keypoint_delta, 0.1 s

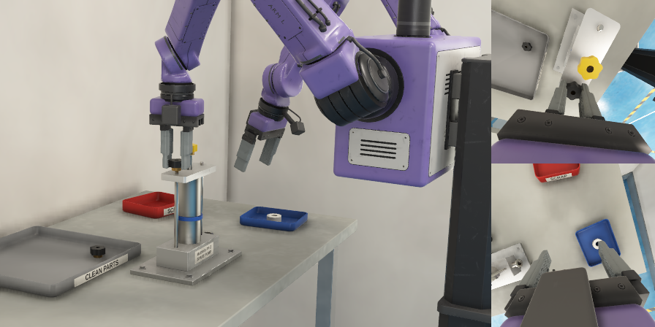R 29 365 1875, -28 94 19, 57 0 82, 94. L -125 306 1549, 0 100 0, 98 0 -22, 26. Base. Camera 1348, 1 19 98, 100 -3 0

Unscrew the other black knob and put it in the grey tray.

R500500500 L497482500474500505525500494 B500500500
